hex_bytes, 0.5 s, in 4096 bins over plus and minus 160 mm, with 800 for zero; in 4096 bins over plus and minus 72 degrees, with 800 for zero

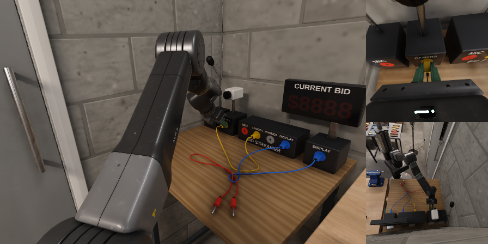R 173 364 926, 55 72 43, 61 0 -80, 16. Base. Camera 420, -2 35 94, 100 5 0

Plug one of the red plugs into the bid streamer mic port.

808803800800800800C1A7FC801801
